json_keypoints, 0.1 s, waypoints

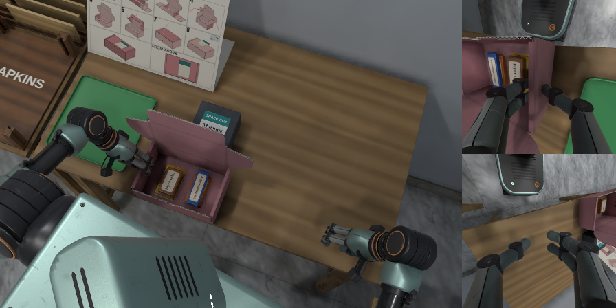R 370 -203 183, 0 42 -91, -1 91 42, 26, tips 0 -22 145, 12 21 146, -12 21 147. L 332 330 63, 7 -43 -90, -14 89 -43, 6, tips 0 12 144, 12 -12 146, -12 -11 146. Base. Camera 73 -88 1279, 31 18 -93, 49 -87 0
{"right": {"points": [369.8, -254.0, 292.2, 369.8, -223.9, 173.8, 369.3, -182.5, 193.1], "thumb": [0.0, -21.9, 145.2], "index": [11.5, 20.7, 146.4], "middle": [-11.5, 20.9, 146.7]}, "left": {"points": [323.4, 381.0, 170.9, 330.1, 341.2, 57.1, 333.8, 318.0, 68.4], "thumb": [0.0, 11.7, 144.3], "index": [11.5, -11.6, 146.0], "middle": [-11.5, -11.4, 146.0]}, "base": [0.0, 0.0, 0.000]}

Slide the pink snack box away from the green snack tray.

{"right": {"points": [370.3, -254.6, 291.9, 370.2, -224.3, 173.6, 369.7, -182.8, 193.1], "index": [11.5, 20.5, 146.5], "middle": [-11.5, 21.2, 146.8]}, "left": {"points": [323.1, 381.6, 170.5, 330.2, 338.8, 58.1, 333.1, 321.1, 66.8], "thumb": [0.0, -1.7, 137.8], "index": [11.5, -0.7, 141.7], "middle": [-11.5, -0.2, 141.7]}, "base": [-0.1, 0.1, 0.000]}
